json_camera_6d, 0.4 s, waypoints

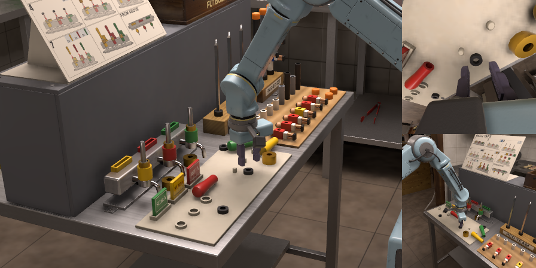R 103 64 1611, 4 92 40, 84 -25 49, 34. Base. Camera 741, -4 -92 -39
{"arm": {"position": [0.103, 0.064, 1.611], "rotation": [-0.548, -0.311, 0.776, 0.835, -0.248, 0.491], "gripper": 0.034}, "base": [0.000, 0.000, 0.000]}

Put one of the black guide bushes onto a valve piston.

{"arm": {"position": [0.104, 0.087, 1.620], "rotation": [-0.548, -0.311, 0.776, 0.835, -0.249, 0.490], "gripper": 0.034}, "base": [0.000, 0.000, 0.000]}
